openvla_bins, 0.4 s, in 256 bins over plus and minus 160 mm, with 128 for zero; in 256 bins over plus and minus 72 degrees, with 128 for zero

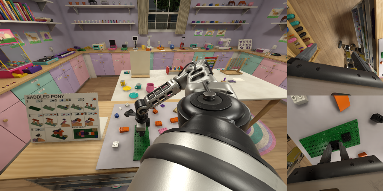R -11 223 584, 0 81 59, 6 -59 81, 24. L -473 300 -102, 0 81 59, 53 -50 69, 110. Base. Head -58 36. Camera 590, 0 -81 -59

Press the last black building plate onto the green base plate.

129 158 105 128 121 123 1 128 128 128 128 128 128 255 128 128 128 128 128
